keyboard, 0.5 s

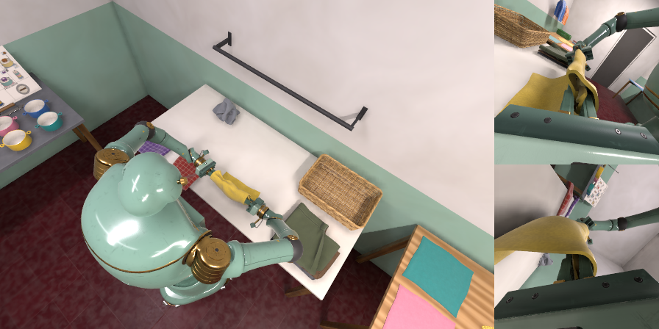R 40 1149 497, -76 8 64, -50 -71 -50, 10. L -83 1152 593, 77 8 -63, -59 -28 -75, 10. Base. Camera 1288, 5 86 51, 100 -6 0

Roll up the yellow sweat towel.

R> d1 k38 e4 j32 x4 L> r1 k38 q4 j32 x3
